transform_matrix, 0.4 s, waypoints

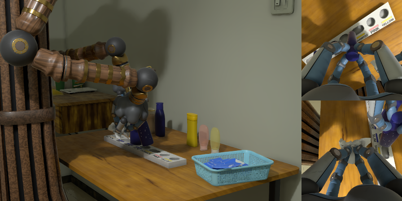R 230 -133 146, -5 71 -71, 74 -45 -50, 0, tips 0 -10 181, 13 3 182, 2 10 180, -12 -3 181. L 338 -45 177, 29 -8 -95, 33 -93 18, 24, tips 0 22 178, 20 0 179, -1 -22 178, -24 0 179. Camera -340 -1623 495, 42 90 -15, 91 -42 -1
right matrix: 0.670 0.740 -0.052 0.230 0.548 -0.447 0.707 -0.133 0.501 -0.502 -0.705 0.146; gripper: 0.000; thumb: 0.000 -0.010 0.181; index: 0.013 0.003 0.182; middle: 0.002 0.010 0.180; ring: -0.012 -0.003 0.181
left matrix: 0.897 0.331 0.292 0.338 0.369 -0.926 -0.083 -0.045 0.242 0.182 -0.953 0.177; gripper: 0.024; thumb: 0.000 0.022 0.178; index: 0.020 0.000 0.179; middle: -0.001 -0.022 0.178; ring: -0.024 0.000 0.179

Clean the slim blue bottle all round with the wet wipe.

right matrix: 0.670 0.741 -0.051 0.230 0.549 -0.448 0.706 -0.132 0.500 -0.501 -0.707 0.146; thumb: 0.000 0.008 0.170; index: -0.012 0.000 0.167; middle: 0.000 -0.010 0.167; ring: 0.011 0.000 0.166
left matrix: 0.705 0.660 0.261 0.291 0.709 -0.638 -0.301 -0.020 -0.032 0.397 -0.917 0.164; gripper: 0.010; thumb: 0.000 -0.003 0.163; index: -0.018 0.000 0.153; middle: 0.000 0.011 0.155; ring: 0.014 0.000 0.153
